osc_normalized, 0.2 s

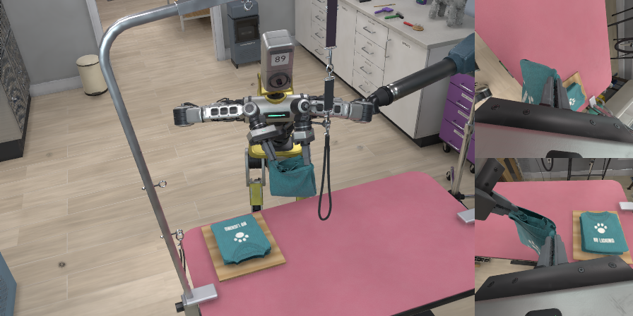R 474 -23 1152, 70 37 -62, 54 -84 11, 5. L 511 106 1151, 45 9 -89, 85 -35 40, 4. Base. Camera 1960 -12 2189, -82 -8 -57, -4 100 -8

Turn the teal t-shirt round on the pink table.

[0.006, -0.078, 0.017, -0.031, -0.059, 0.192, 1.00, -0.092, -0.059, 0.017, -0.041, -0.070, 0.175, 1.00, 0.000, 0.000, 0.000]
